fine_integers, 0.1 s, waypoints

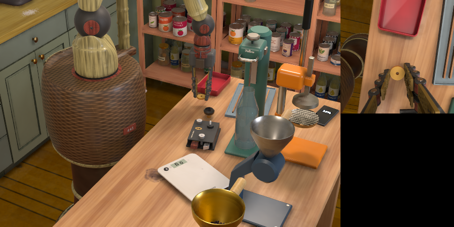R 294 290 60, 0 0 -100, 86 51 0, 32. Camera 1482 -1096 1116, -59 60 -53, 72 70 -1
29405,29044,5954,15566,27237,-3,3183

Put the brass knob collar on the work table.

29395,29136,2662,18087,25642,119,2878
